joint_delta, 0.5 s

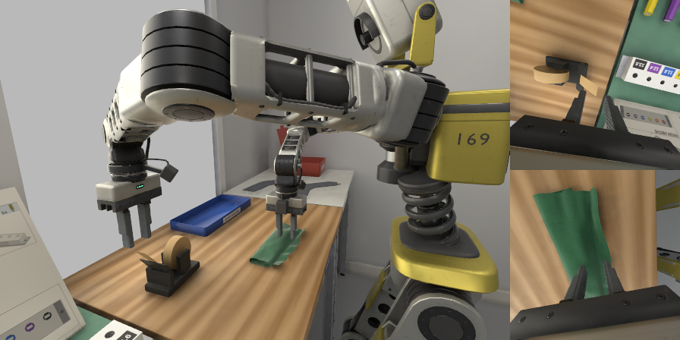R joints 84 16 -113 111 -105 70 8, 315 -20 41, 0 0 -100, -100 -2 0, 30. L joints 105 53 -117 83 -79 76 -149, 500 341 156, 0 0 -100, -7 100 0, 33. Torso joints 438. Base. Camera 65 653 386, 45 -87 -20, -89 -46 -3

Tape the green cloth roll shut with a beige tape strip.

R500490497408535477413500 L468499494507485465513471 T499 B500500500
